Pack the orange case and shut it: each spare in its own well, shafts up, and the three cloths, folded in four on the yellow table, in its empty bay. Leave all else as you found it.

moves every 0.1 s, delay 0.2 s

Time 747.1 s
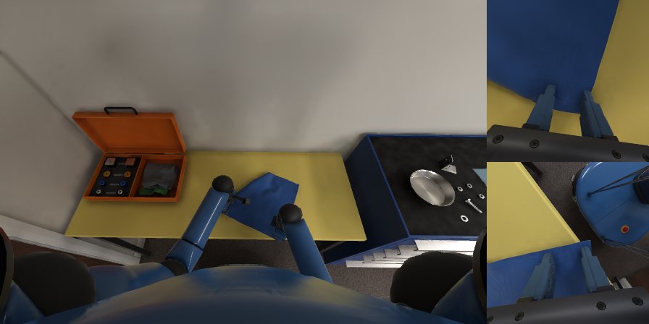C557 R541722306500600500455500411038e562652230 L484722332500600500456500410038e453653259 E500557

hold
hold
hold
R500503499500500500494 L500502500500500500494
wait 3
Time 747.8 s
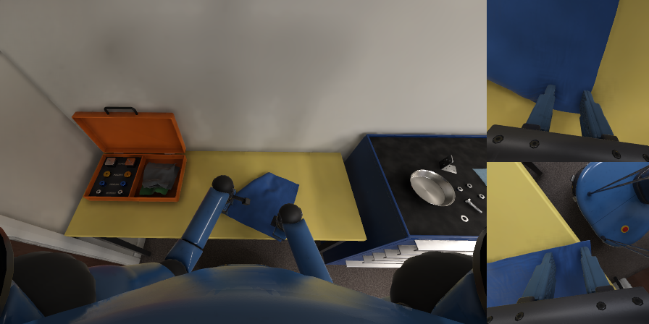C557 R540722306500600500455500411038e562652230 L484722332500600500456500410038e453653259 E500557

hold
hold
R500503500500500500495 L500502500500500500496
hold
hold
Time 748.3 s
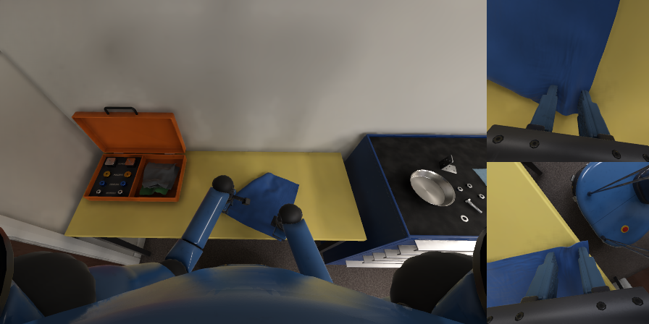C557 R540722306500600500455500411032e562651230 L484722332500600500456500410032e453653259 E500557

hold
R501503500500500500495 L500502499499500500494
hold
L500502500500500500500
hold
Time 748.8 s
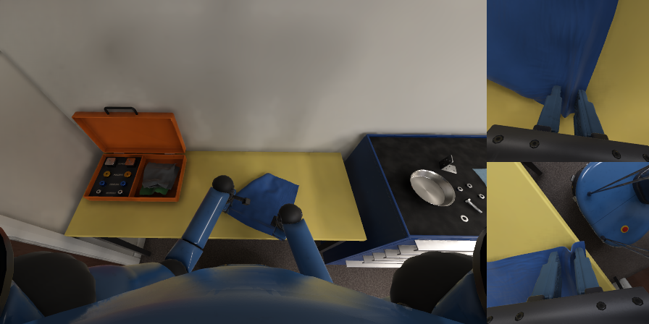C557 R540722306500600500455500411022e562652230 L484722332500600500456500410022e453653260 E500557

R500503500500500500495 L500502500500500500495
hold
hold
hold
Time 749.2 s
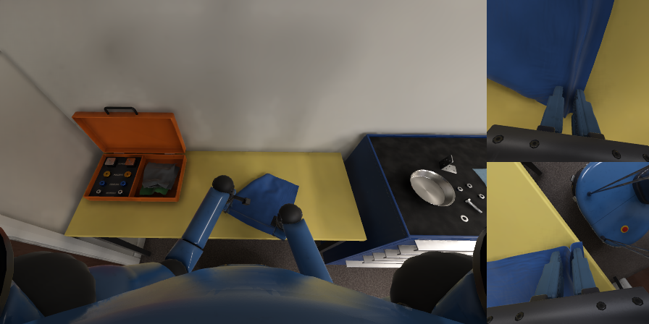C557 R540722306500600500455500411018e562652230 L484722332500600500456500410017e453653260 E500557

R501503500500500500494 L500502500500500500495
hold
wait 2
R500503500500500500494 L499502499499500500494
R500503500500500500494 L499502499499500500494
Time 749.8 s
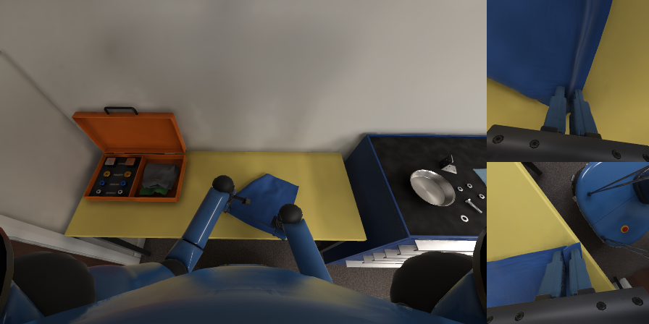C557 R541722306500600500455500411012e562652230 L485722332500600500456500410012e454653259 E500557

L500502500500500500495
hold
hold
hold
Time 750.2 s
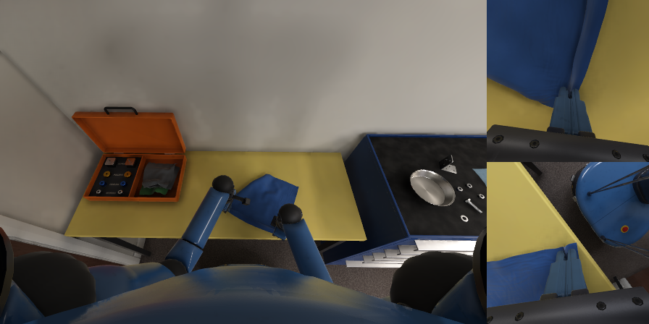C557 R540722306500600500455500411003e562652230 L484722332500600500456500410003e453653260 E500557

hold
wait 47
R500497500 L500497501
R499491500 L499490502
R498483501 L498482502
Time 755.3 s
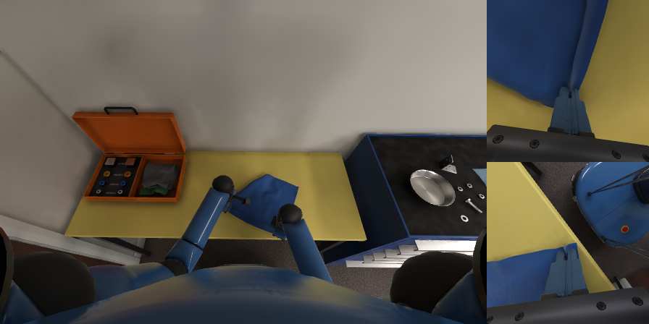C557 R540722306500600500455500411003e562651230 L484722332500600500456500410002e453653259 E500557

R496478501 L497478502
R494476504501498500500 L494476501501498500500
R493476507503496501500 L491476501503496500500
R491476509504495502500 L488477501503495500500
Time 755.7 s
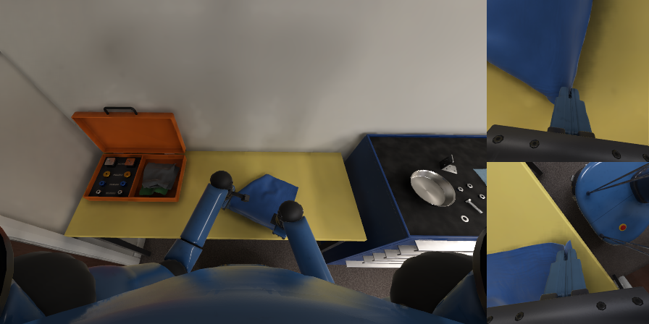C557 R539714306500600500456500410003e562651229 L483713333500600500456501410002e453653259 E500557

R490477510504495502500 L486477501503495500500
R490477510505495502500 L485477500503495500500
R490478510505494502500 L485478500504495500500
R488479511505494502500 L485479499504495500500
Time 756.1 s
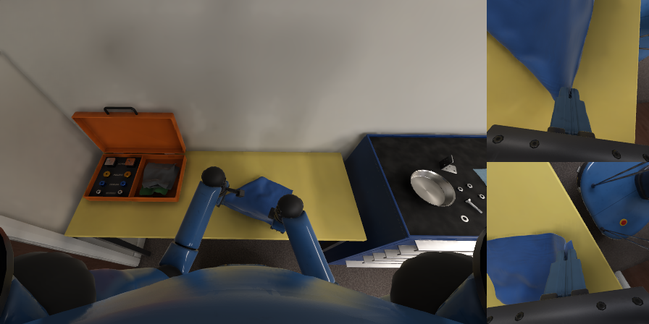C557 R535703310497600507462505407003e562652231 L478703333501600505463505407002e451653256 E500557

R487479511505494503500 L484479499504494500500
R486479511505494504500 L483479499504494500500
R486479511505493504500 L482480499504494499500
R485479511506493503500 L483480499505494499500
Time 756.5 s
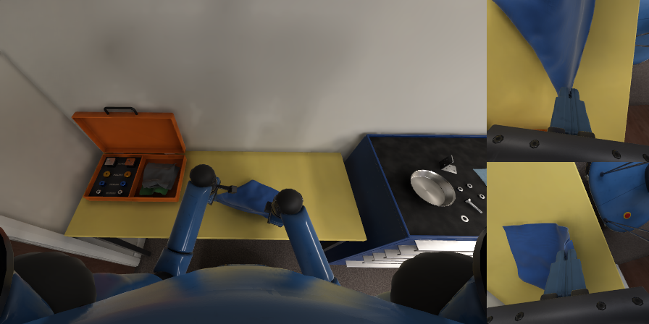C557 R530693315492599514471511405003e562652233 L471693333500599512471511405002e450654252 E500557

R485479510506494503500 L483479499505494499500
R486480510505494504500 L482479498504494500500
R486479511505494504500 L482480498504494500500
R485479511506493503500 L483480499505494499500
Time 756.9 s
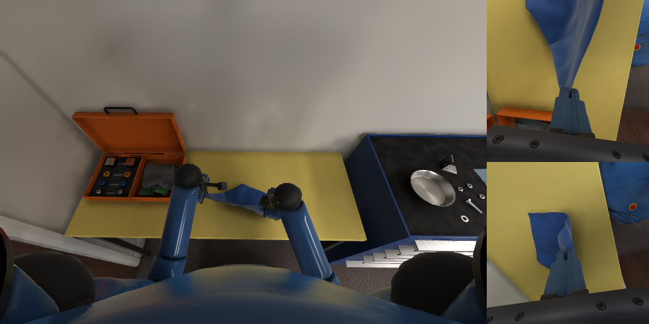C557 R523684320485597521480518404003e561653237 L463684332501598519479518404002e449654248 E500557

R485479510506493503500 L484479499505494499500
R486478510506494504500 L484478498505495499500
R487477510506494504500 L485478499505495499500
R486477510506494503500 L486477499505495499500
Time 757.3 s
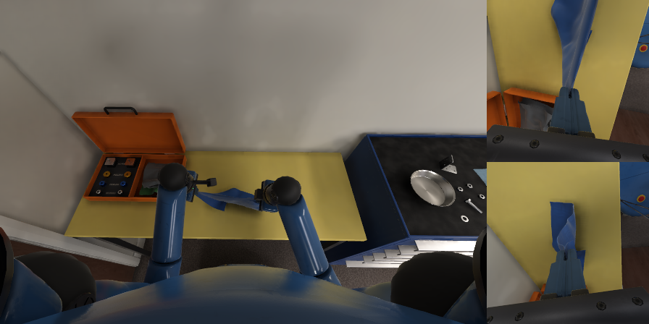C557 R517674324478593528488526404003e560653241 L455674332500597526488526404002e448654245 E500557

R487478509506494503500 L486477499506495499500
R488478509506494503500 L486479499506495499500
R488481508505494503500 L488481499505496499500
R491485506504496502500 L491485500504497499500
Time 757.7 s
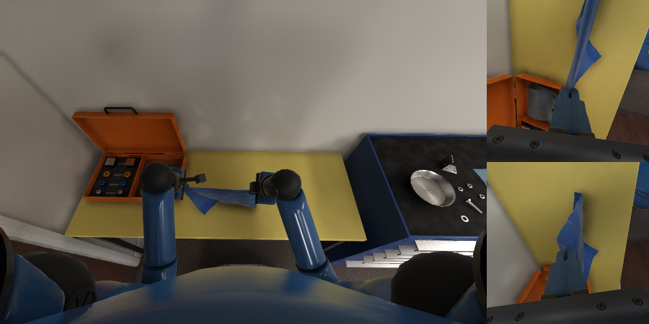C557 R511666328471590533495533406003e557654246 L450665331500594533495533406002e449654245 E500557

R494489504503497501500 L494489500502498499500
R497494502 L497494500
hold
R500500500
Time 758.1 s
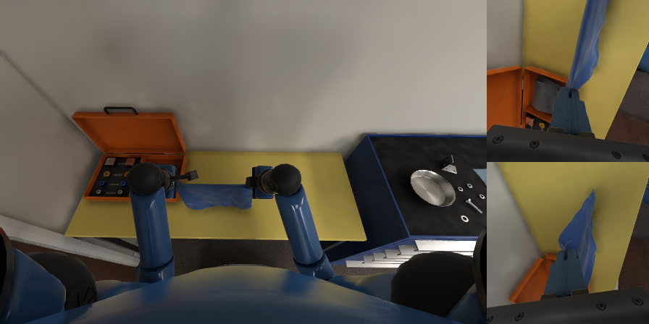C557 R507658331466587537501539408003e555654250 L445658331500592538500538408002e449654245 E500557

L500500500501499500500
hold
L500500499
hold
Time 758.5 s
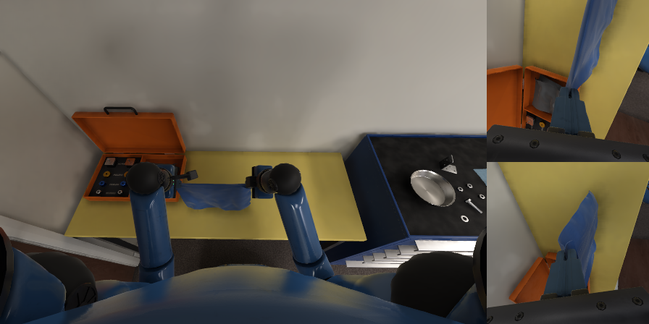C557 R507658331466587537501539408003e555654251 L445658331500592539501539408002e449654246 E500557

hold
hold
hold
hold
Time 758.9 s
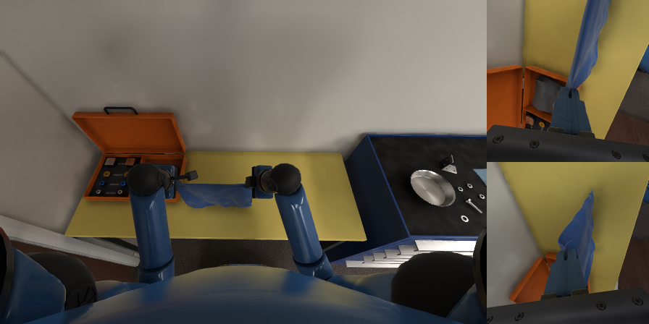C557 R507658331466587537501539408003e555654251 L445658331500592539501539408002e449654245 E500557

hold
hold
hold
hold
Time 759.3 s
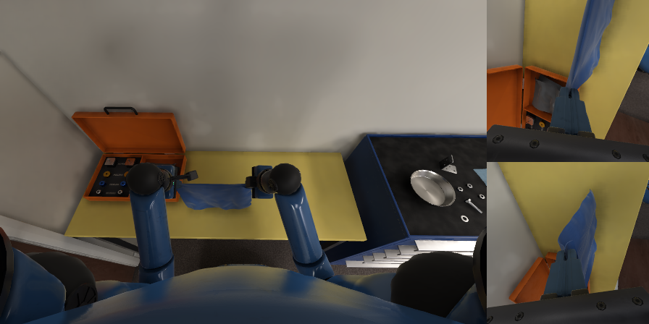C557 R507658331466587537501539408003e555654251 L445658331500592539501539408002e449654245 E500557

hold
hold
hold
hold
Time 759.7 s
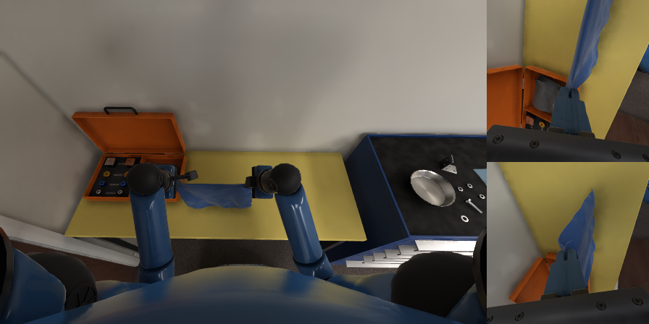C557 R507658331466587537501539408003e555654251 L445658331500592539501539408002e449654245 E500557

hold
hold
hold
hold
